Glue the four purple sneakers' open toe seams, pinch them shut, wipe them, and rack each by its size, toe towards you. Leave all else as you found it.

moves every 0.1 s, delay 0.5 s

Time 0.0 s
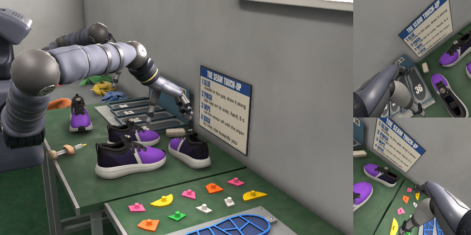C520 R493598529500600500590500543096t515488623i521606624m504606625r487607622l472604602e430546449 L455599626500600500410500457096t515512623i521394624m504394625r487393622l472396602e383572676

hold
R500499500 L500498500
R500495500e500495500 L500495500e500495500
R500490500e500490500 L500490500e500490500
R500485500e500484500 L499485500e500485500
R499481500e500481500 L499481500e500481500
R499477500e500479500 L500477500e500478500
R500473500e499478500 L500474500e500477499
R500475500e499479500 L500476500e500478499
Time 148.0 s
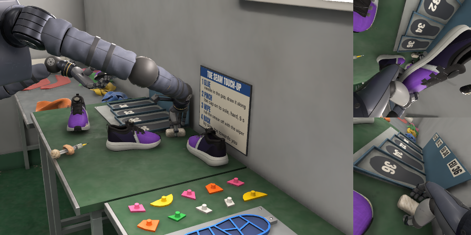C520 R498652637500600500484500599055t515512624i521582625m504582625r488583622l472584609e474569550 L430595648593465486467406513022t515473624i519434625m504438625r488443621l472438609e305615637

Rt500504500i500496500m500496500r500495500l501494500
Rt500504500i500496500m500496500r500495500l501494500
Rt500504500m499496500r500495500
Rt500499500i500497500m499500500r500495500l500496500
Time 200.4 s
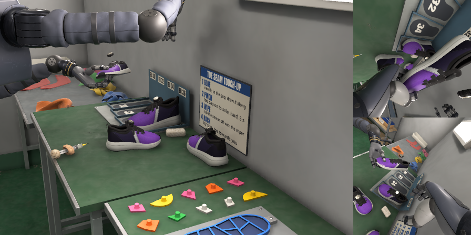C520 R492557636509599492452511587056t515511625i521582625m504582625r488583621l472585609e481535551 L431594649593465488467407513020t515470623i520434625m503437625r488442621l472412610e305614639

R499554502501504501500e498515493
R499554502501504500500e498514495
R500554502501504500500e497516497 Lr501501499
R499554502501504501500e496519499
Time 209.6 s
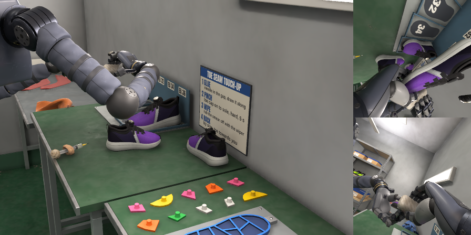C520 R437588641439554558474417550032t514522624i521569626m504569625r487569622l472566609e461586526 L430595649593466488467406513020t514471624i522435624m503438624r488443620l472412610e305615639

R512502517
R509501513500499500500
R501501503
R493501494499499500500
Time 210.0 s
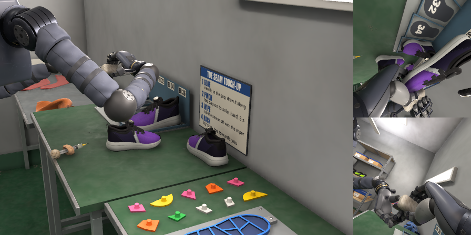C520 R437588641438554557474417550032t515522624i521569626m504569625r488569622l472566609e460589527 L430595650593466489468406513019t516470624i520434625m503438624r488443620l472412610e305615639

R487501486499498500500
R484501482
R485501483
R488501488499498500500e500496488
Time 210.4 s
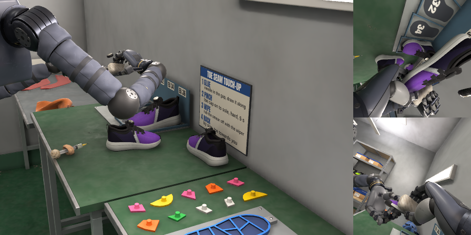C520 R441588647436554555473418550032t516522624i521569626m504569625r488568622l472566609e461590535 L431595650593466489467406513019t516470624i521434625m503438625r488443620l472412610e305615639

R496501498499498501500e502497500
R504502507499498501500t502528491r500494498e503500511 Lt495476491
R509502515499498501500e503503519
R512502519e503503524
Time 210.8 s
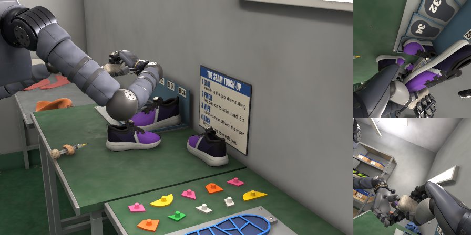C520 R437588642436554554472418550032t514523624i521569626m504570625r488569622l472566609e460589531 L430595649593466488468406513019t516470624i521434625m503438624r488444619l472412610e305615639

R511502518500498500500e503502523
R507502513500498500500
R501501503
R494500493499499500500
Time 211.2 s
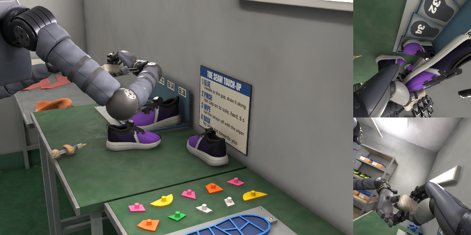C520 R437588641434554552471418550032t516523624i521569626m504569625r488569621l472566609e461589530 L430595650593466488468406513019t515470624i521434625m503438625r488443620l472412610e305614639

R488500485
R485500483500498500500
R489501488
hold
